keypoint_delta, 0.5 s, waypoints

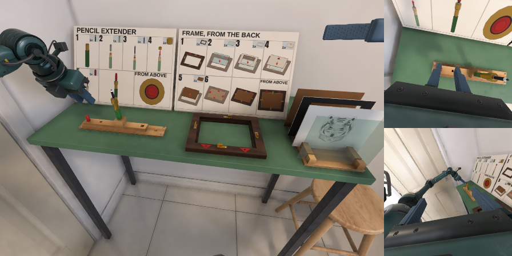R 207 45 261, -97 7 24, 25 18 95, 110. L -339 282 513, 9 87 48, 98 2 -21, 31. Base. Camera 388, 0 61 79, 100 0 0

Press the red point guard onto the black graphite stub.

R500500500 L482546488499481532497484524 B500500500
